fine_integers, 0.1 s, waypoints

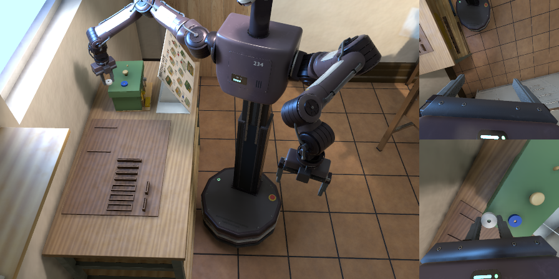R 69 -747 1072, 0 0 -100, -86 50 0, 35. L 543 285 1405, 0 0 -100, 0 100 0, 110. Base. Camera 1137 254 2266, -58 -24 -77, -38 93 -1
6947,-74684,107226,-15665,27218,-5,3464,54342,28533,140461,-6,-31408,-14,11000,0,0,0

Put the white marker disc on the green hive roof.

-3018,-74965,107561,-16878,26465,42,2871,54450,28497,140394,-4,-31406,-6,11000,22,18,0
